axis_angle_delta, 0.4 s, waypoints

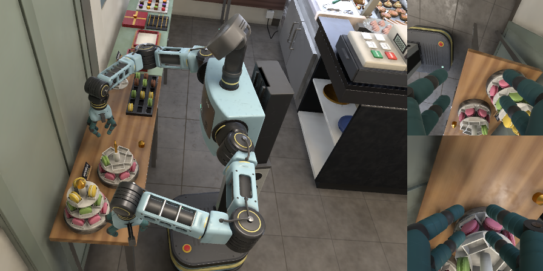R 508 -116 149, 1 1 -100, -96 -28 -1, 25, tips 19 -20 131, 19 21 131, -19 20 131, -19 -20 131. L 411 373 241, 2 -21 -98, 99 11 0, 63, tips 19 40 131, 19 -40 131, -19 -40 131, -19 40 131. Base. Camera 378 896 1203, -19 -66 -73, -98 16 11

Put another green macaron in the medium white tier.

right position: -9.3 -13.5 -2.7; rotation: -0.01 0.03 -1.00 13.8; gripper: 2.4; thumb: 0.0 0.0 0.0; index: 0.0 0.0 0.0; middle: 0.0 0.0 0.0; ring: 0.0 0.0 0.0
left position: 0.0 0.0 0.0; rotation: 0.99 -0.10 0.04 0.1; thumb: 0.0 0.0 0.0; index: 0.0 0.0 0.0; middle: 0.0 0.0 0.0; ring: 0.0 0.0 0.0
base: 0.0 0.0 0.0
